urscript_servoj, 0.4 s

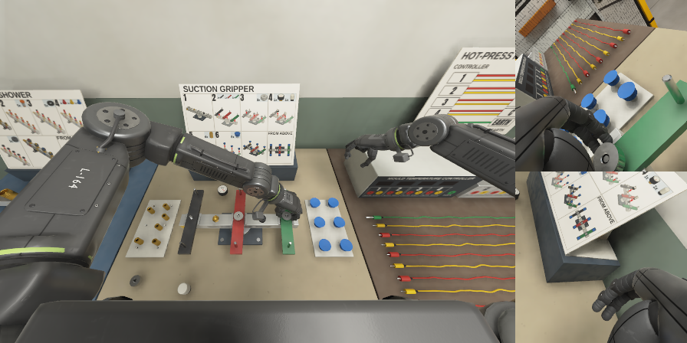R joints 73 76 -78 103 96 -50 -18, 509 -329 221, 0 1 -100, 77 64 0, 40, tips 13 13 105, 20 65 106, 5 65 105, -9 34 55, -18 33 50. L joints 91 13 -119 108 78 -25 4, 357 -97 119, 0 0 -100, 8 100 0, 26, tips 13 -19 104, 20 -58 106, 5 -57 105, -8 -34 55, -18 -33 50. Torso joints 807. Base. Head 0 52. Camera 129 -3 650, 61 0 -79, 0 -100 0
servoj([1.2665, 1.3339, -1.3636, 1.7951, 1.6747, -0.8774, -0.3161]) # right
rq_move(129) # right
set_thumb([0.013, 0.013, 0.105]) # right
set_index([0.020, 0.065, 0.106]) # right
set_middle([0.005, 0.065, 0.105]) # right
set_ring([-0.009, 0.034, 0.055]) # right
set_little([-0.018, 0.033, 0.050]) # right
servoj([1.5876, 0.2339, -2.0842, 1.8851, 1.3650, -0.4402, 0.0695]) # left
rq_move(173) # left
set_thumb([0.013, -0.019, 0.104]) # left
set_index([0.020, -0.058, 0.106]) # left
set_middle([0.005, -0.057, 0.105]) # left
set_ring([-0.008, -0.034, 0.055]) # left
set_little([-0.018, -0.033, 0.050]) # left
set_torso([0.807])
set_base([0.000, 0.000, 0.0000])
set_head([-0.0017, 0.9093])

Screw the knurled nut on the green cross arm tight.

servoj([1.2946, 1.3360, -1.3945, 1.7969, 1.6800, -0.8722, -0.3155]) # right
set_index([0.020, 0.066, 0.105]) # right
set_little([-0.017, 0.033, 0.050]) # right
servoj([1.5826, 0.2234, -2.0711, 1.8247, 1.6881, -0.4648, -0.3635]) # left
rq_move(234) # left
set_thumb([0.016, -0.051, 0.092]) # left
set_index([0.018, -0.042, 0.100]) # left
set_middle([0.004, -0.042, 0.099]) # left
set_ring([-0.008, -0.034, 0.052]) # left
set_little([-0.017, -0.033, 0.048]) # left
set_head([0.0008, 0.9073])
